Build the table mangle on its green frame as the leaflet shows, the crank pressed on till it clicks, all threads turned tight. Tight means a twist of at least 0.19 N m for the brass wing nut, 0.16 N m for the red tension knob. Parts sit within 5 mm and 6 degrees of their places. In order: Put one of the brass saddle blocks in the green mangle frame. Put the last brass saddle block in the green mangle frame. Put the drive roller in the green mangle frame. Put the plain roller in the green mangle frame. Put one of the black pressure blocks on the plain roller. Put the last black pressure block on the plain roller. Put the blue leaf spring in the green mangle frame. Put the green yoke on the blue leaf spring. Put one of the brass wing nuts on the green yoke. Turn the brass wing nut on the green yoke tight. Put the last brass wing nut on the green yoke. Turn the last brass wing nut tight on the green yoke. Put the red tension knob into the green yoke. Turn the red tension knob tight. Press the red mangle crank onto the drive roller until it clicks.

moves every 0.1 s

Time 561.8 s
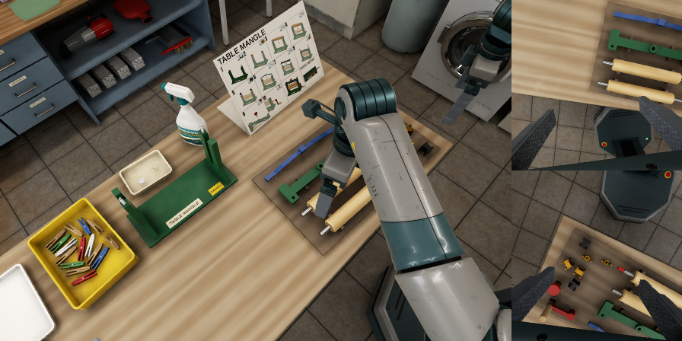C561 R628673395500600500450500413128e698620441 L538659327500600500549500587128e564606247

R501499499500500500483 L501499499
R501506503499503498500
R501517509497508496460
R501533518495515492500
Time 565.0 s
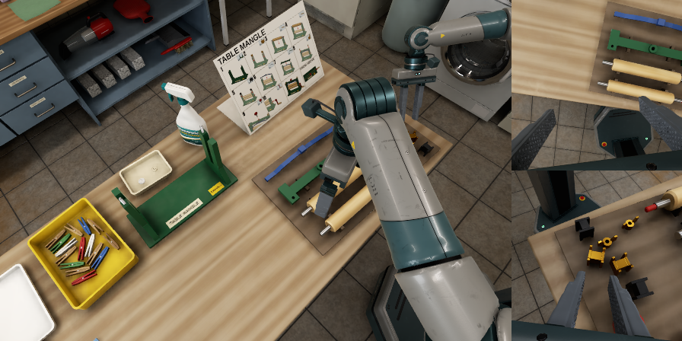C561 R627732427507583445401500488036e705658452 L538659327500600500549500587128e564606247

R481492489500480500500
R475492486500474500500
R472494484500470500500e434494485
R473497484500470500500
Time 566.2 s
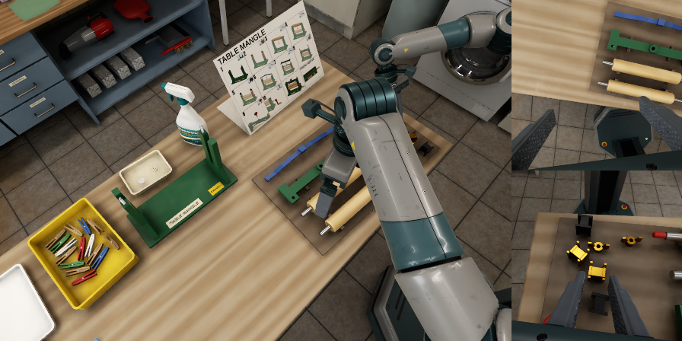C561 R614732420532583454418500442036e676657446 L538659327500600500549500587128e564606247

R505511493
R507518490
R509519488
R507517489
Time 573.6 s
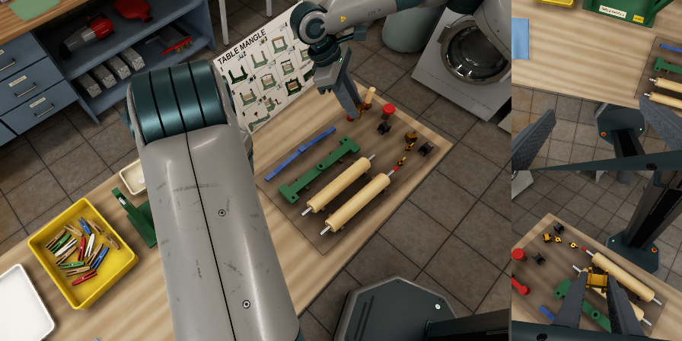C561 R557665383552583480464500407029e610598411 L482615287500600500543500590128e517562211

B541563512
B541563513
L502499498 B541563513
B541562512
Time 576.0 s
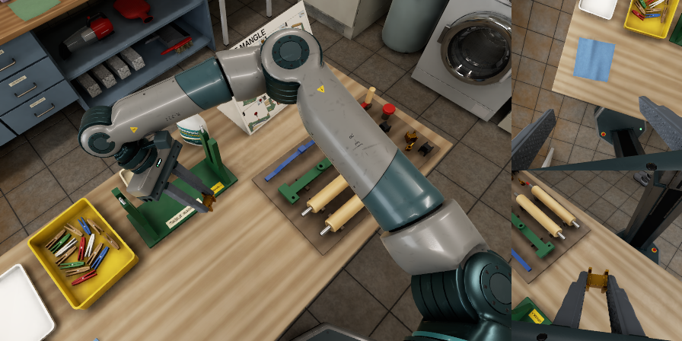C561 R468665323554583486474501403029e514598354 L404615220500600500534500594128e444562145

hold
R498499499500506500500 L500508510504500499500
R493499498500514500500 L496518521507500498500
R486499498500524500500 L492531536512500496500
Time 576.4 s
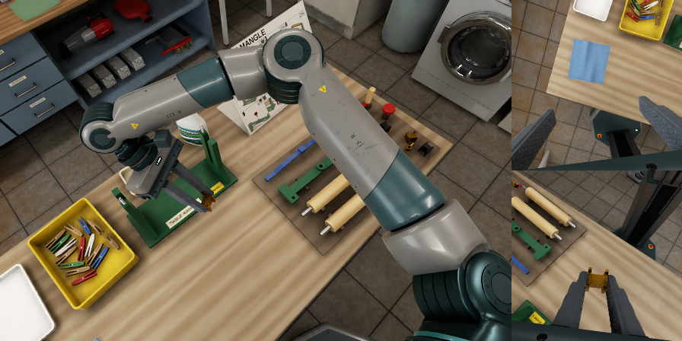C561 R467665323553583482466501406029e514598354 L404618224502600504534496594128e443564146

R481499498500531500500 L489538546516500495500
R477499499500535500500e502505503 L489543552518500494500e478538515
R476499498500537500500e505504504 L489544554519499494500e478541515
R476498498500538500500e507503505 L489544555520499494500e479543517
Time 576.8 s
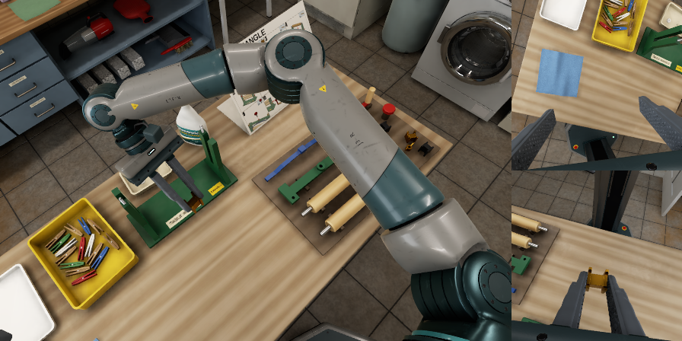C561 R460666323542583463433501426029e516599356 L400632241509597523532476592128e436575150

R476497499500538500500e510503507 L489544555520499494500e479547518
R476498499500538500500e511503508 L489544555520500494500e481550519
R474498500500538501500e513503508 L489544555520500494500e482552521
R474499501500538501500e515502509 L488544555520500494500e484556524
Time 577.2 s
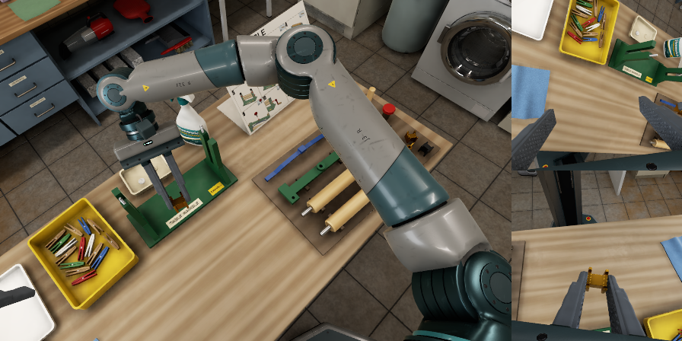C561 R451666323523583449408501460029e521600359 L396647259516589543529455584128e430589156

R473498501500538501500e516501509 L488543555520499494500e487557526
R474498501500538500500e517500509 L488542554520499494500e490558529
R474498502500538500500e517498508 L488542554521499494500
R474498503500538500500e518498508 L487542553520499495500
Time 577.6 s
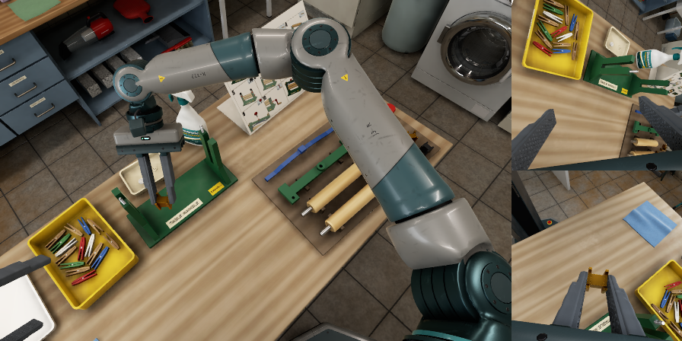C561 R442666324500583444400501502029e527599362 L392661277522576561525435572128e426607164

R473498503500538501500e517496507 L488541551520499495500
R473498504500538501500e514493505 L490534544517499496500
R474498505500538501500 L493527533513499497500
R475498505500538500500 L496515519508499498500
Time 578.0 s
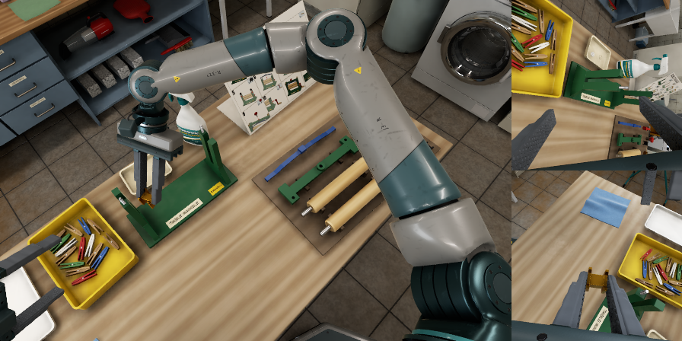C561 R433666326476583450410501544029e534597364 L389672292526564573521423560128e427624176

R475498505500538500500 L498507508
R476499505500538500500e505490499
R476501506500538501500e502494499
R477503507500538501500e498499499
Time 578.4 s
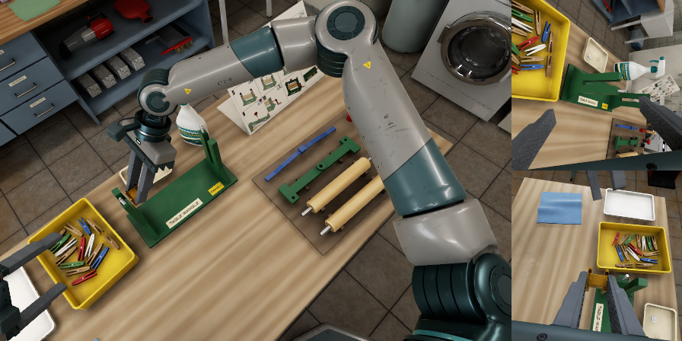C561 R425666328458583464436501577029e537593365 L388674293526562574520421558128e428627178

R478505508500538501500e493499497
R479506508500538500500e490500496
R480507507500538500500e484501494
R481508506500538500500e479503492
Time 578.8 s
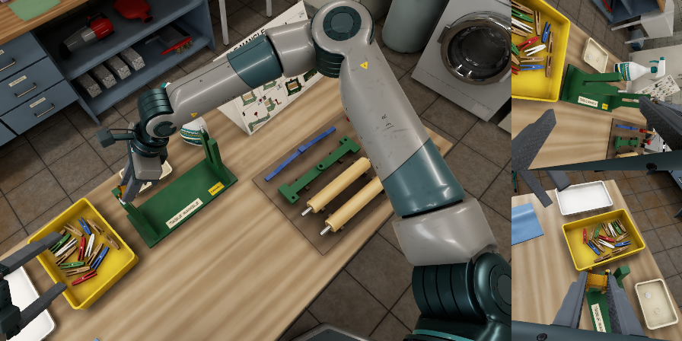C561 R418669332447583485474501596029e535592364 L388674293526562574520421559128e428627178

R481509506500538501500e474505490
R482510508500539501500
R483510508500539501500
R484510508500539500500
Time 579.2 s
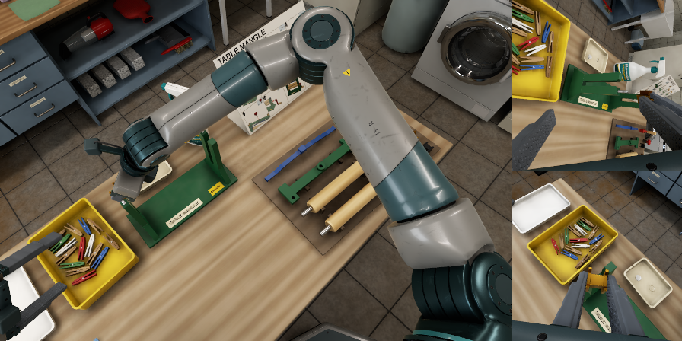C561 R412673335445583508516501599029e527593360 L388674293526562574520421559128e428627178

R485510508500539500500
R485509508500539500500e453498469
R486510507501538500500e452500466
R488512507501536500500e454503466
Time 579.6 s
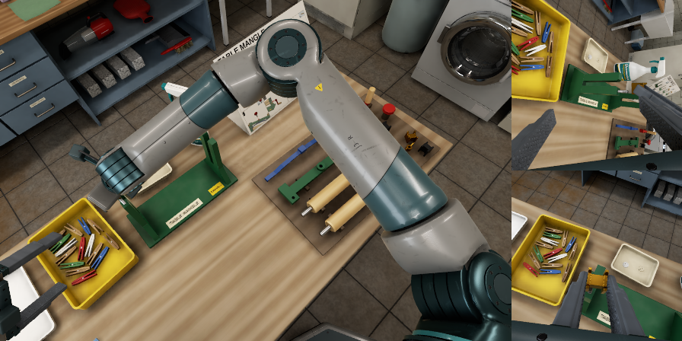C561 R407677338454584530556501583029e513592352 L388674293526562574520421559128e428627178

R490514505501532500500e458508468
R494518503500523500500e467513476
R497522501500513500500e477516485
R500517500
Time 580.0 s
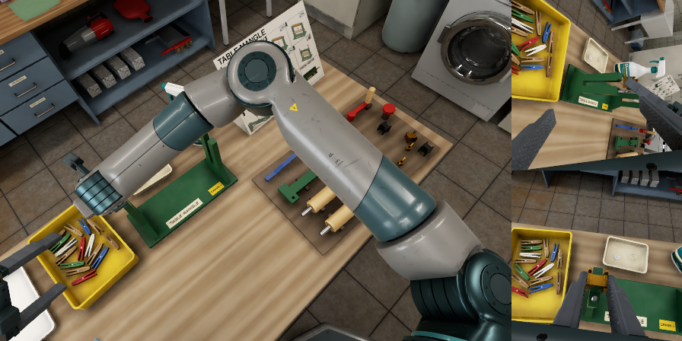C561 R404683339464584541575500566029e503594344 L388674293526562574520421558128e428628178

hold
hold
hold
hold
hold
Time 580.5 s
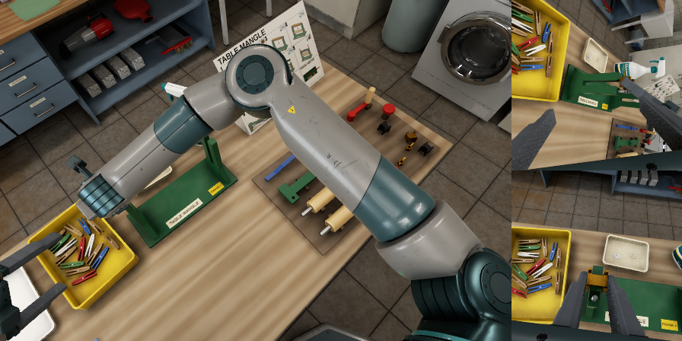C561 R404685339464584541575501566029e502596344 L388674293526562574520421558128e428627178

hold
hold
L503497498
hold
L503497497
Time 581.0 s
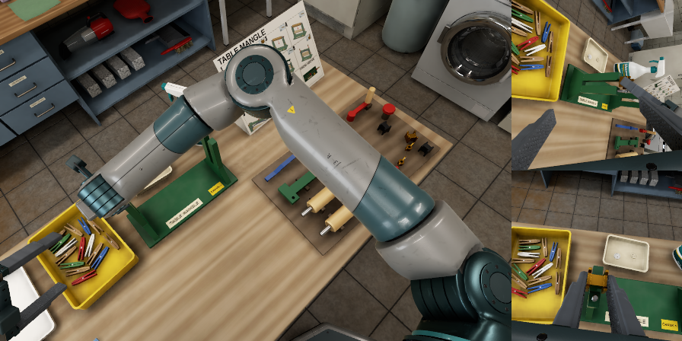C561 R404685339464584541575501566029e502596344 L388673293526562574520421558128e427627178

hold
hold
hold
R502500499501500501500
R503502499
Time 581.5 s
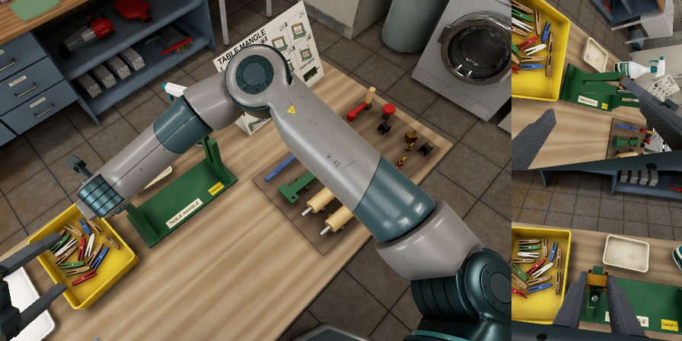C561 R404685339463584541575501566029e502596344 L389673293526562574520421558128e427627177

R503505498501500500500
R503507498
R502508498
R501508499
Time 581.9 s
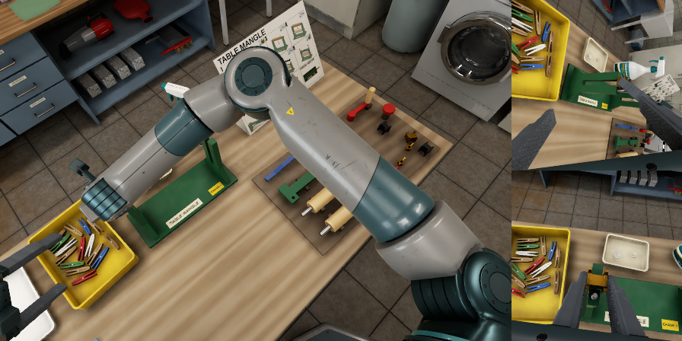C561 R405687339463583541575500566029e501597344 L389673293526562574520421558128e427627177

R501506499
hold
hold
hold
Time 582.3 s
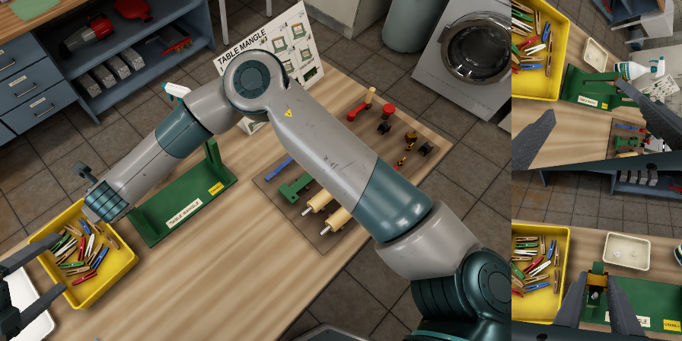C561 R405689339464583541575500566029e501598344 L389673293526562574520421558128e427627177

hold
R501511499e495519501
R501524499e493530502
R501540499e491538501
R501549499e488538497
